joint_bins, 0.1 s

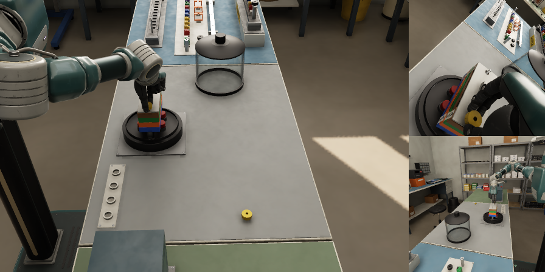R joints 117 58 -127 123 -58 42 133, 394 -93 155, 0 0 -100, -1 100 0, 16, tips 16 31 125, 23 61 125, 6 62 125, -10 43 56, -22 42 51. Torso joints 737. Base. Camera 537 -1034 832, 1 76 -65, 100 -2 0

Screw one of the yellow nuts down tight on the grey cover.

128 128 128 129 123 127 137 2 128 124 130 128 130 128 128 130 129 128 128 128 128 128 128 128 128 128 128
